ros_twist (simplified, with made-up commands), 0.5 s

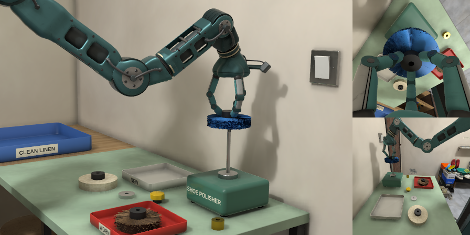R 622 144 267, 0 0 -100, -73 -68 0, 34, tips 0 -25 152, 21 12 152, -23 13 152. Base. Camera 305 -1165 479, 13 98 -17, 99 -13 1

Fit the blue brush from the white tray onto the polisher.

twist: {linear: {x: 0.003, y: 0.000, z: -0.019}, angular: {x: 0.00, y: 0.00, z: 0.00}}
gripper: {position: 0.019}
thumb: {thumb_x: 0.000, thumb_y: 0.000, thumb_z: 0.000}
index: {index_x: 0.000, index_y: 0.000, index_z: 0.000}
middle: {middle_x: 0.000, middle_y: -0.002, middle_z: 0.000}
cmd_vel: {linear: {x: 0.000, y: 0.000}, angular: {z: 0.000}}
